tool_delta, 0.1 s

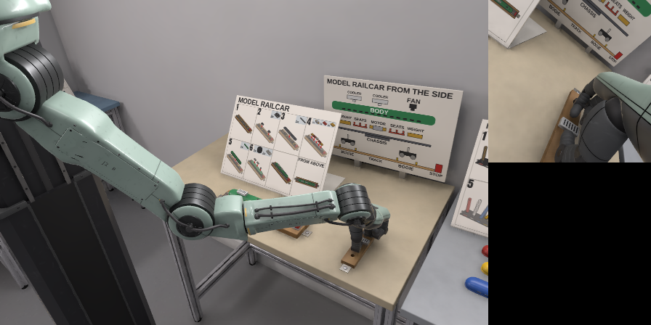R 244 712 728, 2 100 3, 63 -4 77, 14, tips 22 33 129, 23 80 130, 8 52 89, -14 49 80. Base. Camera 723, -6 51 86, 99 12 0

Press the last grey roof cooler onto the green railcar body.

R500500500500500500493t500505500i500495500m500500500r500500500 B500500500
